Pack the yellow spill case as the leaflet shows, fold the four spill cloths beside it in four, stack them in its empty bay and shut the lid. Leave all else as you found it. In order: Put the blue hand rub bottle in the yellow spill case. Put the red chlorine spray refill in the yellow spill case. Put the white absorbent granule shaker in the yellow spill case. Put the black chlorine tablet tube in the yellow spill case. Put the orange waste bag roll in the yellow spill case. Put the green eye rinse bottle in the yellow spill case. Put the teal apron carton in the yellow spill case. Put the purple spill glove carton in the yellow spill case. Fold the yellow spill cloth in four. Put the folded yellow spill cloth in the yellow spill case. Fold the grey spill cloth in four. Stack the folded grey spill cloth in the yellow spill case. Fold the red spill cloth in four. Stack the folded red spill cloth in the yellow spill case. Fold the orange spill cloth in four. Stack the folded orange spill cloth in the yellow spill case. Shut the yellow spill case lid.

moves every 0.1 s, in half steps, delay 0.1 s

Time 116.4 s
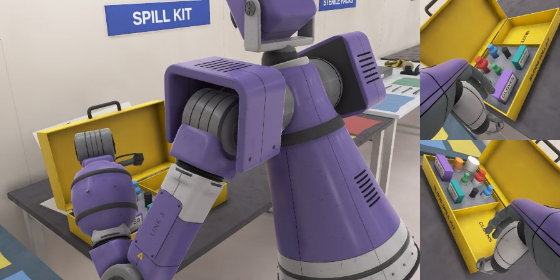C520 R506617533500600500401500514045t515517625i524577625m506577626r490540566e603557543 L438617459500600500521500402045t515483624i524423625m506423625r490460566e464613382

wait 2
R499500498
B500499500
B500498500
B500496500
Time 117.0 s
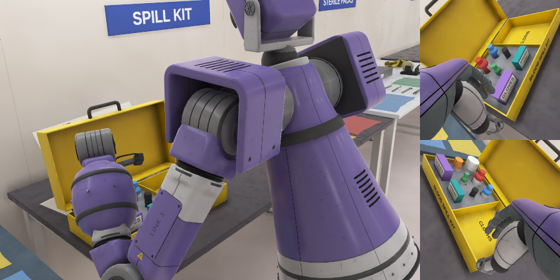C520 R506617533500600500401500514045t515517625i524577625m506577626r490540566e603556543 L438617459500600500521500402045t515483624i524423625m506423625r490460566e464613382

B500494500
B501493500
B501492500
B500490500
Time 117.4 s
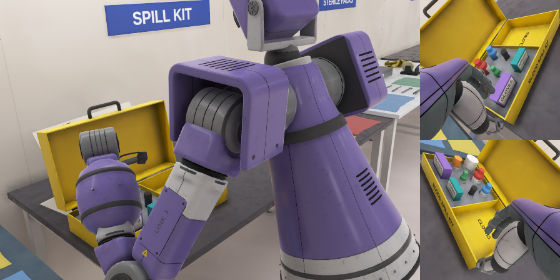C520 R508617535500600500401500514045t515517625i524577625m506577626r490540566e605556545 L440617461500600500521500402045t515483624i524423625m506423625r490460566e466613384

B500488500
B501486500
B501485500
B501484500
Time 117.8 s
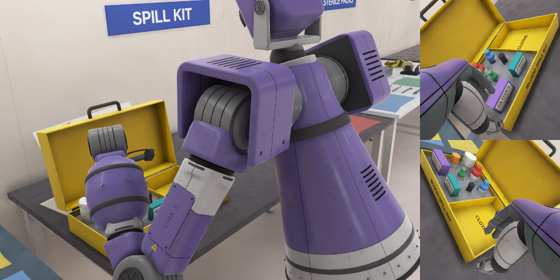C520 R512617539500600500401500514045t515517625i524577625m506577626r490540566e608556549 L443617465500600500521500402045t515483624i524423625m506423625r490460566e469613387

B501482500
B501480500
B501479500
B501477500
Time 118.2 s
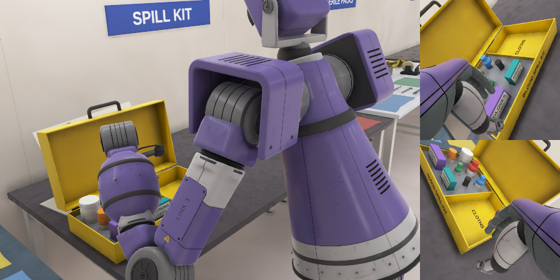C520 R516617544500600500401500514045t515517625i524577625m506577626r490540566e613556554 L448617471500600500521500402045t515483624i524423625m506423625r490460566e474613393

B501476500
B501475500
B501474501
B502472501
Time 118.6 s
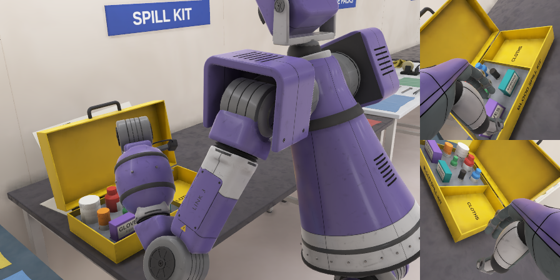C520 R523617552500600500401500514045t515517625i524577625m506577626r490540566e619556562 L455617479500600500521500402045t515483624i524423625m506423625r490460566e480613401

B502471500
B501469500
B501468500
B502467500
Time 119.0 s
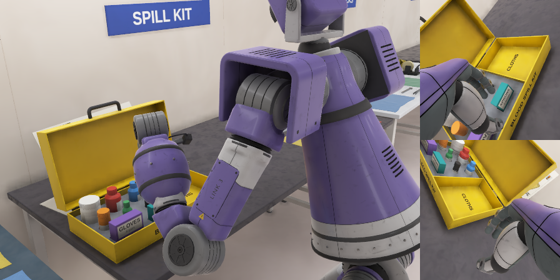C520 R531617562500600500401500514045t515517625i524577625m506577626r490540566e627556571 L463617488500600500521500402045t515483624i524423625m506423625r490460566e488613410

B502467500
B502466500
B502464500
B502464500
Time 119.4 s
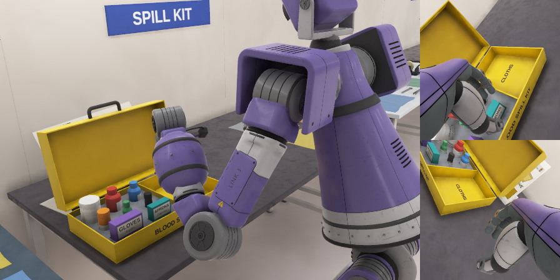C520 R540617573500600500401500514045t515517625i524577625m506577626r490540566e636556582 L472617499500600500521500402045t515483624i524423625m506423625r490460566e497613420

B501462500
B501463500
B502461500
B502461501
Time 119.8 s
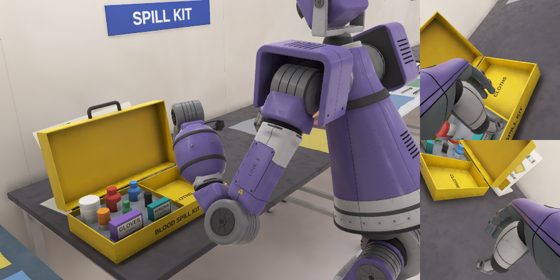C520 R550617585500600500401500514045t515517625i524577625m506577626r490540566e646556594 L482617511500600500521500402045t515483624i524423625m506423625r490460566e507613432

B502460501
B502460500
B502460500
B502459500
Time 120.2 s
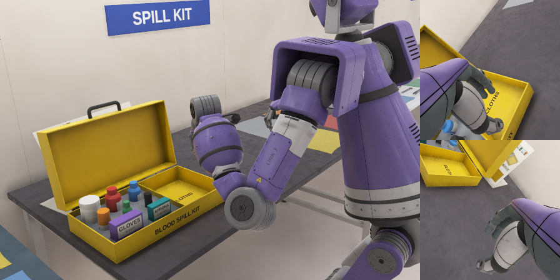C520 R561617598500600500401500514045t515517625i524577625m506577626r490540566e657556607 L493617524500600500521500402045t515483624i524423625m506423625r490460566e518613445

B502459500
B502457500
B502458500
B502457500
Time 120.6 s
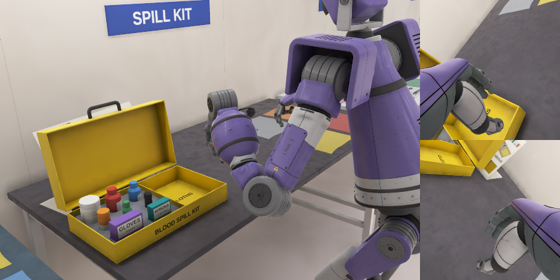C520 R572617611500600500401500513045t515517625i524577625m506577626r490540566e668556620 L504617538500600500522500402045t515483624i524423625m506423625r490460566e529613458

B503457500
B503457501
B502457501
B502457500
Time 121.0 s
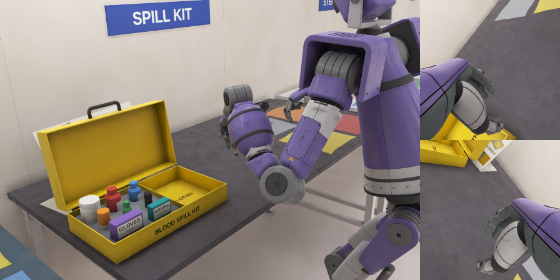C520 R584617625500600500401500513045t515517625i524577625m506577626r490540566e679556634 L516617551500600500522500402045t515483624i524423625m506423625r490460566e541613472

B502457500
B502458500
B502459500
B502458500
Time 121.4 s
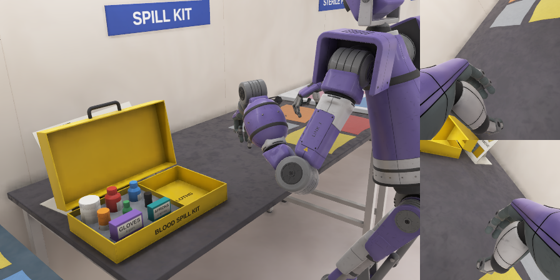C520 R595617639500600500401500513045t515517625i524577625m506577626r490540566e691556648 L527617565500600500522500402045t515483624i524423625m506423625r490460566e552613486

B502458500
B502460500
B502460500
B502461500
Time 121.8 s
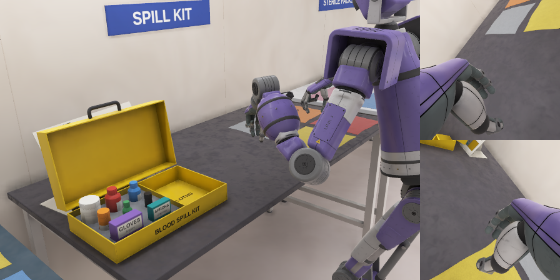C520 R607617652500600500401500513045t515517625i524577625m506577626r490540566e702556662 L539617579500600500522500402045t515483624i524423625m506423625r490460566e564613500

B502461501
B502462501
B502462500
B502463500
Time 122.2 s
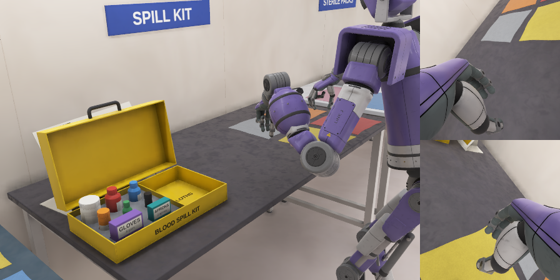C520 R617617665500600500401500513045t515517625i524577625m506577626r490540566e712556674 L549617591500600500522500402045t515483624i524423625m506423625r490460566e574613512

B502464500
B502464500
B501465500
B501467500
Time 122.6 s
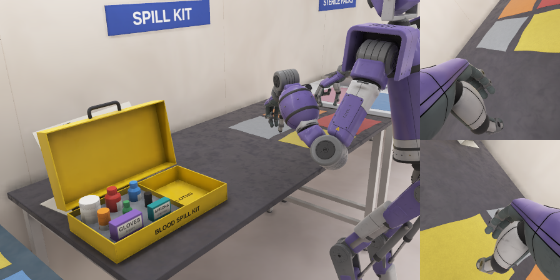C520 R627617677500600500401500513045t515517625i524577625m506577626r490540566e722556686 L559617603500600500522500402045t515483624i524423625m506423625r490460566e584613524

B501469500
B502469500
B502470500
B502471500
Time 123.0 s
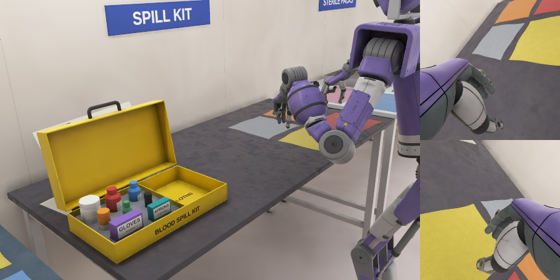C520 R635617687500600500401500513045t515517625i524577625m506577626r490540566e731556697 L567617613500600500522500402045t515483624i524423625m506423625r490460566e593613534

B501473500
B501474501
B501475501
B501476500
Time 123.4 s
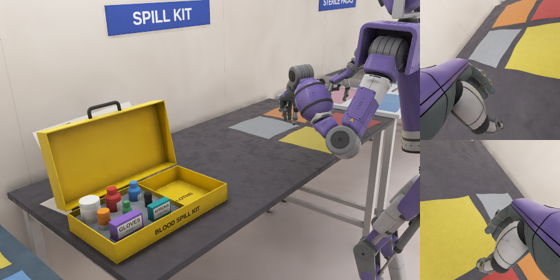C520 R642617695500600500401500513045t515517625i524577625m506577626r490540566e738556706 L575617621500600500522500402045t515483624i524423625m506423625r490460566e601613543

B501478500
B501479500
B501481500
B501482500
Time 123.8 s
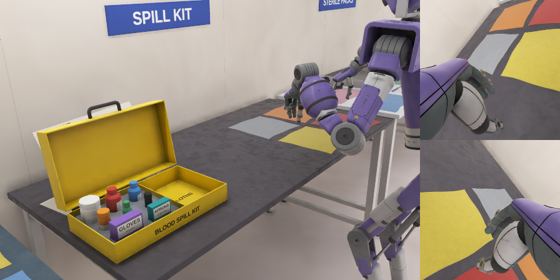C520 R648617702500600500401500513045t515517625i524577625m506577626r490540566e745556713 L581617629500600500522500402045t515483624i524423625m506423625r490460566e607613551

B501484500
B501485500
B501487500
B501489500
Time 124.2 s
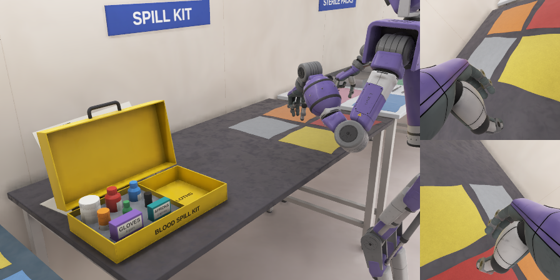C520 R653617708500600500401500513045t515517625i524577625m506577626r490540566e749556719 L585617634500600500522500402045t515483624i524423625m506423625r490460566e611613556

B500490500
B500491500
B500493500
B500495500
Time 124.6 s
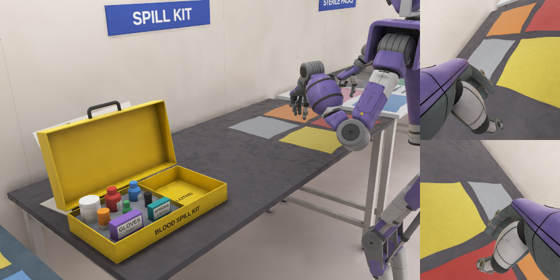C520 R655617711500600500401500513045t515517625i524577625m506577626r490540566e752556722 L588617637500600500522500402045t515483624i524423625m506423625r490460566e614613559

B500497500
hold
hold
hold
R499506494500504500500t500505500i500495500m500495500 L507506501500496500500t500495500i500504500m500505500
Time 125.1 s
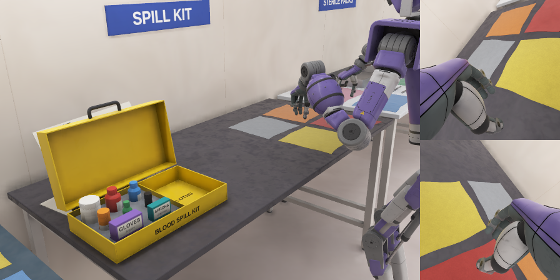C520 R656617712500600500401500513045t515517625i524577625m506577626r490540566e753556723 L588617638500600500522500402045t515483624i524423625m506423625r490460566e615613560

R498514486500510500500 L516514506500490500500
R497528475500518500500t500503500i500499500m500499500 L528526509500482500500i500504500
R495536467500524500500t500507498i500497499m500497499r500500499 L538536511500476500500t500496499i500501500
R493544457501528502500t500501500i500498500m500499500r500500501 L549546515501472502500t500499500i500501500
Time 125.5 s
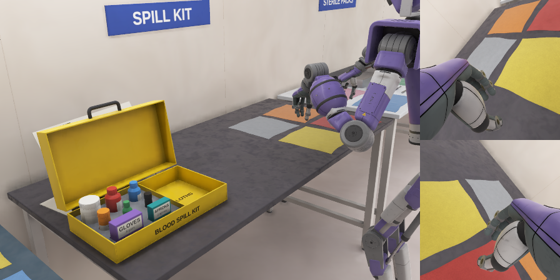C520 R656620709500600500402500520037t515521625i524573625m506573626r490540566e751558723 L591620639500600500529500404036t515479624i524427625m506428625r490460566e619615560

R491548453501532502500r500500501 L554550516503468501500t500498500m500502500
R492550451501534502500 L556552516502466499500t500494499i499503500m500504499r500500498
R490550451501534502500t500499500 L556552516500466500500t500499500i500500501m501500500r500500501
R491548453501534502500 L552548517501468502500t500502500r500500501
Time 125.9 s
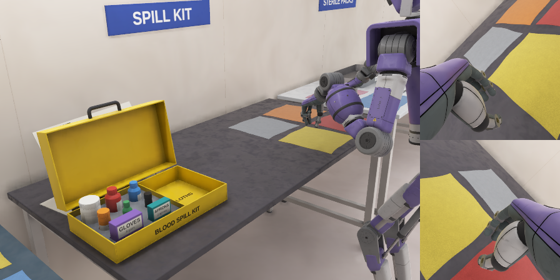C520 R654630699499600500409499541034t515522625i524571625m506572625r490540566e743569725 L602630642500600501550501413031t515475624i524429625m506430625r490460565e634621560

R492546455500532500500 L547544515501470502500t500504501i500499500r500500501
R494544459500526500500e449562482 L543544511500474500500m500499500
R495542467502522499500e458552482 L537544507500478500500e553500495
R500540476502516499500e474540482 L526540503501486502500e523494483
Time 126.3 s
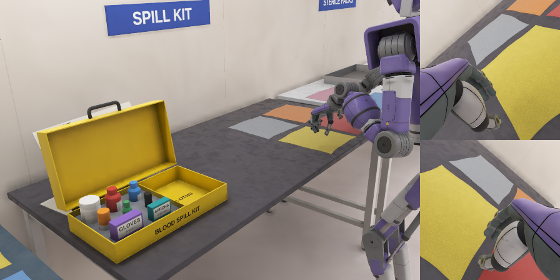C520 R652640690499600500421499561035t515522625i524571625m506572626r490540566e732584722 L613640645499600501567501426034t515478624i523429625m507429625r490460566e651624562

R500538482500510500500e486530484 L519536502501492502500e510494480
R503536488 L513534498500496500500
R503536492500502500500 L509536496500496500500
R506536493 L507536497
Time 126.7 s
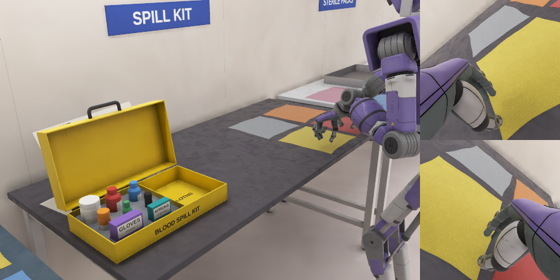C520 R652648686499600501426498567035t515522625i524571625m506572626r490540566e728591719 L617648645498600501573502432035t515478625i523428625m507428625r490460566e655623559

R505534496 L505534496
R505526496 L503526496
R503520496 L503520496
R502510499 L502510499
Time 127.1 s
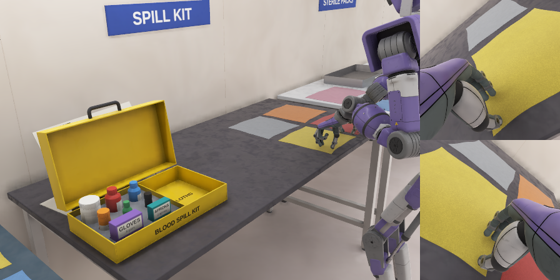C520 R653654685499600501426498568035t515522625i524571625m506572626r490540566e729593716 L618654644498600501574502432035t515478625i523428625m507428625r490460566e658621556

hold
hold
R500500500
hold
R500504500 L500502500
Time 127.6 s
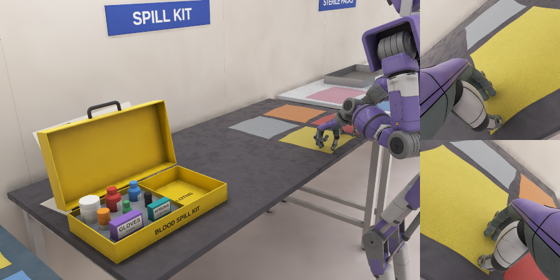C520 R653656685499600501426498568035t515522625i524571625m506572626r490540566e729594716 L618656644498600501574502432035t515478625i523428625m507428625r490460566e658621556

R500506500 L500506500
R500506500 L500508500
R500506500 L499508498
R500506500 L499506498
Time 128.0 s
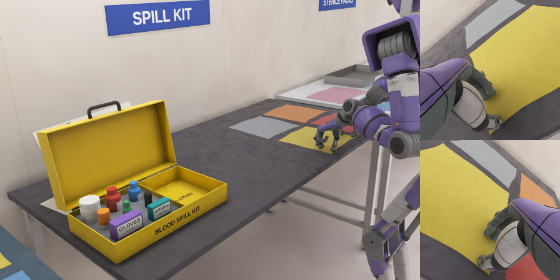C520 R653657685499600501426498568035t515522625i524571625m506572626r490540566e729594716 L618657644498600501574502432035t515478625i523428625m507428625r490460566e658621556

R500506500 L500506500
R500506500 L500508500
R500508500t501502500i500498500m500497500 Lt500498500i500502500m500502500
R500506500t501507499i500497499m500497499r500500499 L500506500t501495499
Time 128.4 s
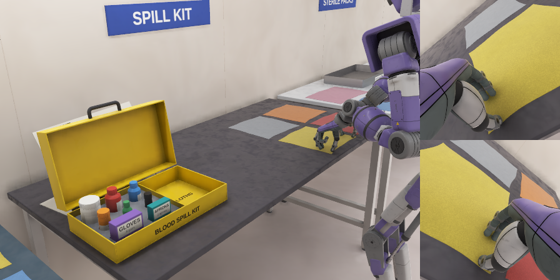C520 R653657685499600501426498567034t514522624i524571625m506572625r490540566e729594716 L618657644498600501574502432034t515478624i523429625m507429625r490460566e658621556

Rt502513497i499494499m500494498r500500497 Lt501488498i500505499m500505499r500500497
Rt502516497i499493499m500493498 Lt502481495i499508498m499508497
Rt501514496i499493498m500494498r500500497 Lt502481495i499509498m499509497r500500497
Rt501513496i499493498m500493498r500500497 Lt501485495i499508498m500508498r500500497
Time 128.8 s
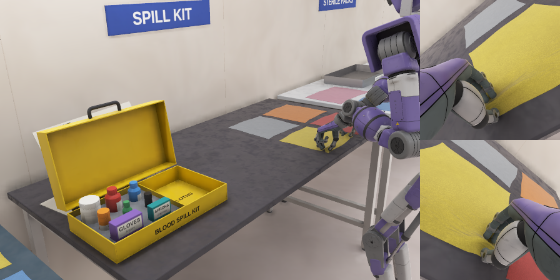C520 R653658685499600501426498567013t516536622i523564624m506564624r490540564e729595716 L618658644498600501574502432012t516463621i523436624m506436623r490460564e658621556

R502504499t500505499i500496499m500496499r500500497 Lt500494499m500504500r500500497
R500504500t500497502i500500501m500500501r500500497 L500504500t499502501i500502500m500500501r500500497
R500504500t499493503i501502502r500501497 Lt499505502i501500501m500498501r500499497
R500506500t499493503m500502502 L500506500t499506503m500498502
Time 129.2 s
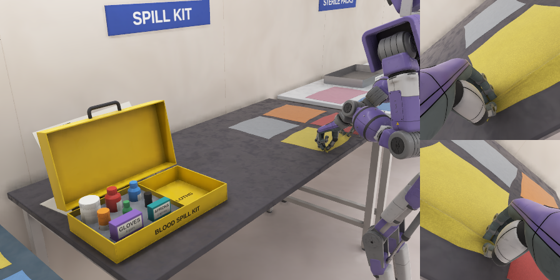C520 R653658685499600501426498568004t516541621i522559623m506560623r490540560e729595715 L618658644498600501574502432002t516457620i523440623m506440623r490460560e658621555

Rr500501499 Lt500506503i501498502r500499498
Rt500495502r500501501 Lt500505502m500498501r500499500
Rt500495502 Lt500505502m500498501
R502506499t500494502i501504501m500502501r500500503 Lt500506502i500496501r500500503
Rt500491502i501505501m500503501r500499505 L500506500t500508502i500495501m500497501r500501505
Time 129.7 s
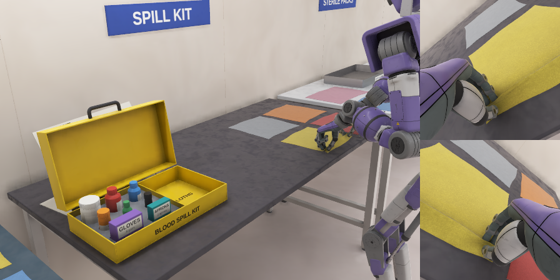C520 R653658685498600501426498568006t516539622i523559624m506561624r490542559e729595715 L618658644498600502574503432006t515461622i523441624m506439624r490458558e658621555

R503506501t499490502i501505501m500504501r500499505 Lt500510502i501494501m500496501r500502507
Rt499490502i500505501r500499504 Lt500510502i501495501r500501505
Rt499491502i500504501m500503501 L501506497t500510502i501496501m501497501
R502506499t500495502i500500501m500500501 Lt500506502i500500501m501501501
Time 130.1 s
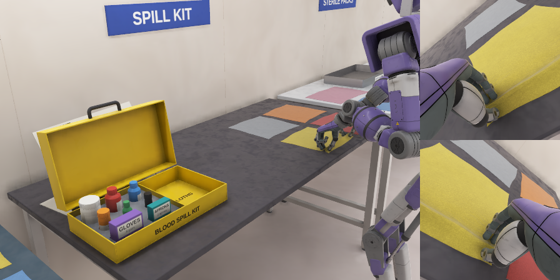C520 R653658685498600501426498567015t515534623i523564625m506564624r490540565e729595715 L618658645498600501574502432015t515466623i524436625m506436625r490460566e658621556

Rt500501500i500499500m500499500 L502506499t500499500i500501500m500501500
R503506501t501509498i500496499m500496499r500500498 Lt500492498i499504499m499504498r500500498
Rt501513496i499494498m500494498r500500497 Lt501488497i499506498m499506498r500500497
R501504502t501513496i499494498m500494498r500500497 L500504500t501488496i499506498m500506498r500500497
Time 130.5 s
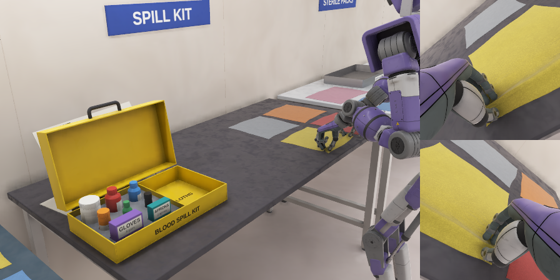C520 R653658685499600501426498567009t515538622i523561624m506562624r490540564e729595715 L618658644498600501574502432010t515463622i523438625m506438624r490460565e658621556

R500504500t502514495i499493498m500493497r500500497 Lt502484494i499508498m500508497r500500497
Rt501510496r500500497 L499504498t501488495r500500497
R500504500t501507497m499496499r500500497 Lt501491497i499505499m500504499r500500497
R500506500t501505498i500496499r500501497 L500506500t500494498m500502500r500499497
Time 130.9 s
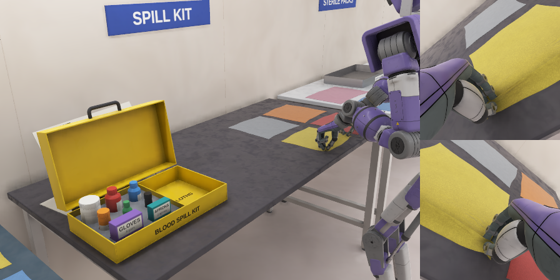C520 R653658685499600501426498567000t516545621i523558624m506558623r490540560e729595715 L618658644498600501574502432000t516455621i523442624m506443623r490459561e658621555

Rt500502500i500498500m500498500r500501497 Lt500497499i500503499m500501500r500499497
Rt500500501i500499500m500499500 Lt499500500i500502500m500500501
Rt500498501i500500501m500501501r500501498 Lt499502502i500500501m500499501r500499498
Rt500500501m500500501r500502499 L502508499t499501501r500499499
Rt501503499i500498500m500498500 Lt500496499i500502500m500501500
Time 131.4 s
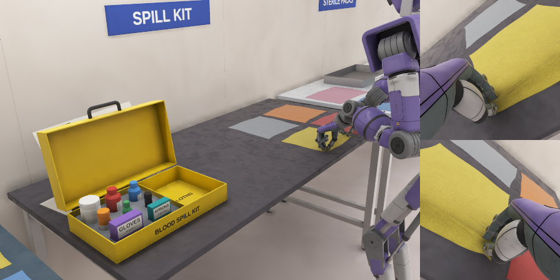C520 R653658685498600501426498568000t516543622i523557624m506558624r490542556e729595715 L618658645498600502574503432000t516458622i523442624m506443624r490458557e658621555

Rt501507498i500496499m500496499 L501506497t500494498i500504499m500503499
Rt502515494i499492498m500492497 Lt501488495i499507498m500506497
R502506499t502518492i499490497m500491496 Lt502484493i499509497m500508496
Rt503521490i498489496m499490495 Lt502479490i498511496m499510495
R502506499t503522489i498488495m499489495 Lt502479489i498512495
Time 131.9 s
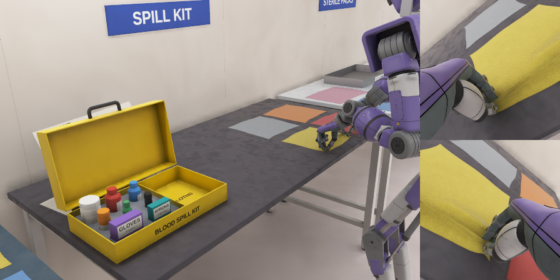C520 R653658685498600501426498568000t516543622i523556624m506556624r490543556e729595715 L618658644498600502574503432000t517456622i523443624m506445623r490458556e658621555

Lt502478489r500499499
Lm500508496
hold
Rt502522489
Lm500508496
hold
R502504499 L500504500
R500494500 L501496502
R499482503 L499484503499500498500
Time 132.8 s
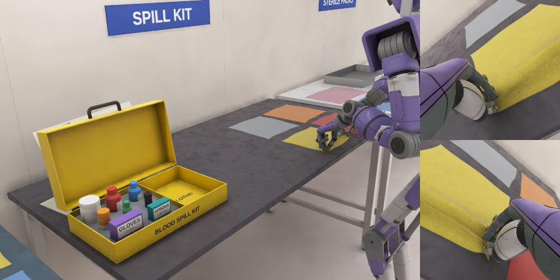C520 R653658685498600501426498568000t516544622i523556624m506555624r490543556e729595715 L618658644498600502574502432000t517456622i524443624m506447623r490457555e658621555

R494466505499502498500 L494466505499500498500
R490458507 L491458509498502496500
R487458510496500497500 L488456512496502495500
R484460517495500494500 L483460515496500495500
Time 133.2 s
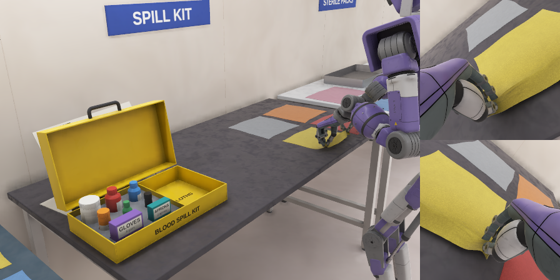C520 R652652685499600501427499568000t516544622i523556624m506554624r490543556e729593717 L617652645500600501573501432000t517456622i524443624m506446623r490457555e656622558

R481464520493500490500 L478464519492498493500e452512547
R477468522490500489500 L475468523490500489500e432510552
R474474524490500489500 L472472524490500487500e432506558
R470476525490500489500 L471476527490500487500e435502559
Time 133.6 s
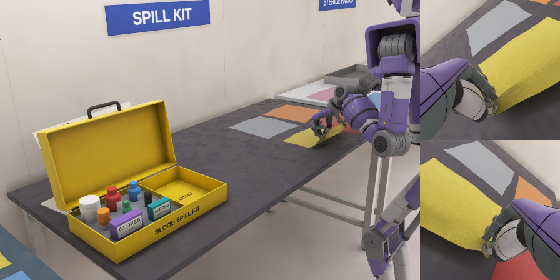C520 R649644689505600496427507568000t516544622i523556624m506554624r490543556e725589720 L613644649505600496573494432000t517455622i524443624m506446623r490457555e647625568

R469480528488500488500 L470480530488500488500e432496558
R469484528488500488500 L469484528488500488500e440492555
R471488527490500489500 L469488528490500489500e445488548
R473492526491500491500 L471492527490500489500e445486539
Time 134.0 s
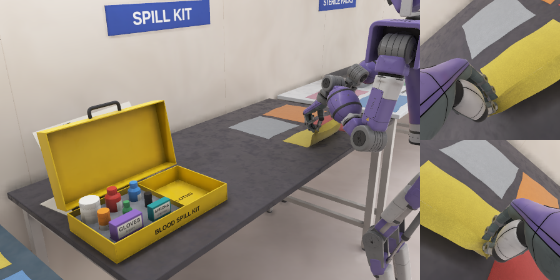C520 R643640694514598488428518567000t516544622i523556624m506554624r490543556e719585723 L607640654514598487572481433000t517455622i524443624m506446623r490457555e634624580

R478496519492500493500 L478496519492500493500e460488528
R484498514496500495500 L484498514496500495500
hold
hold
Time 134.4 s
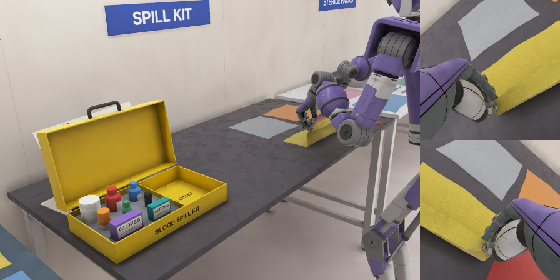C520 R638638699519597483429526566000t516544622i523556624m506554624r490543556e715583724 L603638659519596482571474435000t517455622i524443624m506446623r490457555e625622587

R500500500 L500500500
hold
hold
hold
R494504505496500497500 L494502507498500496500
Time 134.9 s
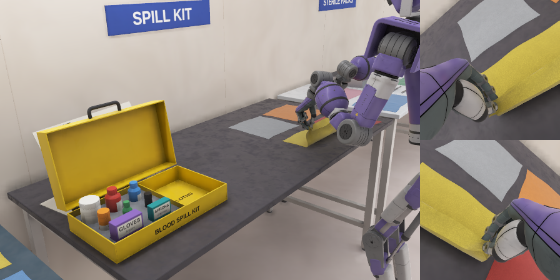C520 R638638699519597483429526566000t516544622i523556624m506554624r490543556e715583724 L602638659519596482571474434000t517455622i524443624m506446623r490457555e625621588

R488506512493500494500 L484506514495500494500
R480508518491500491500 L477510522491500491500e470486525
R475512523491500491500 L474514525491500491500e458480524
R475514523491500491500e471494500 L474514524491500491500e464480528
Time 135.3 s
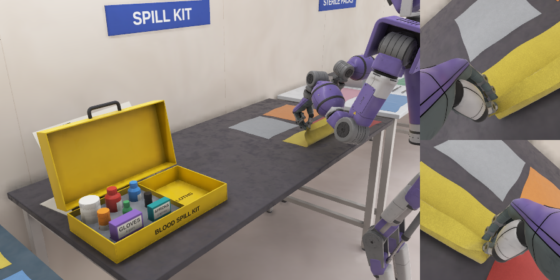C520 R636639701523595479430531565000t516544622i523556624m506554624r490543556e713583724 L600639661523595479570468435000t517455622i524443624m506446623r490457555e622620591

R475516523490500489500 L475516523490500489500e475484532
R477518522490500489500 L477518522490500489500e473480528
R479522521490500489500 L477522522490500489500e469478523
R481522520491500491500 L476522520491500491500e474478524
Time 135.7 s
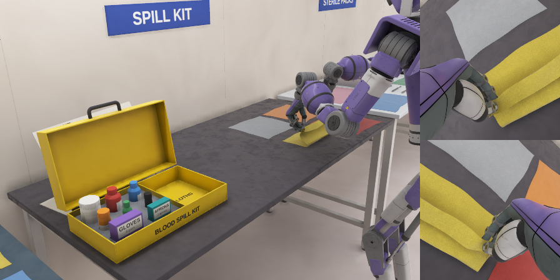C520 R631642705530591472433541562000t516544622i523556624m506554624r490543556e706583723 L595643666530591472567459438000t517455622i524443624m506446623r490457555e615616597

R482526517491500491500 L481524520491500491500e474478524
R482526517490500489500 L483524519491500491500e473476522
R483528515490500489500 L483526515490500489500e480480523
R484528514491500491500 L483528515493498490500e485480525
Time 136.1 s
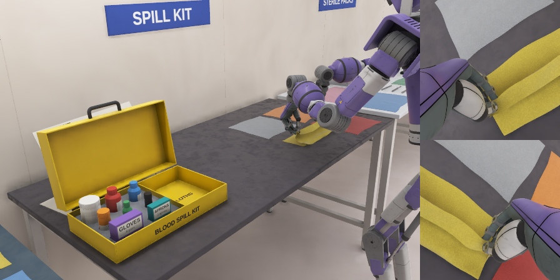C520 R627647709537586466437550559000t516544622i523556624m506554624r490543556e700584721 L591647670537586465563450441000t517455622i524443624m506446623r490457555e609611602

R488526512491500491500 L488526512493500490500e487482524
R491520509495500494500 L492518511495500494500e486484518
R494514505496500495500 L494514505496500495500e489488510
R497506504 Le493494503
